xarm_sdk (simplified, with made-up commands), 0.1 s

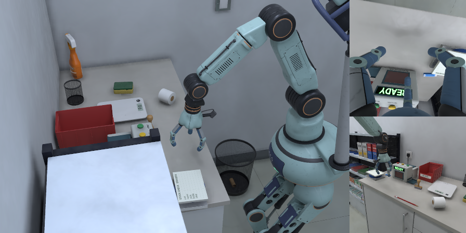R 447 10 999, 10 -3 -99, 38 92 1, 99, tips 0 -60 147, 49 28 147, -48 28 147. Camera 744 1243 2048, -16 -79 -59, -98 21 -2
arm.set_servo_cartesian([446.6, 9.8, 998.7, 179.5, 6.2, 157.5])
arm.set_gripper_position(592)
arm.move_thumb(0.0, -60.1, 146.9)
arm.move_index(48.7, 28.4, 147.0)
arm.move_middle(-48.3, 27.8, 146.9)

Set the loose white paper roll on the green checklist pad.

arm.set_servo_cartesian([439.9, -43.9, 1000.8, 179.2, 8.9, 149.3])
arm.set_gripper_position(622)
arm.move_thumb(0.0, -59.9, 147.1)
arm.move_index(52.1, 30.4, 147.0)
arm.move_middle(-51.7, 30.0, 146.9)
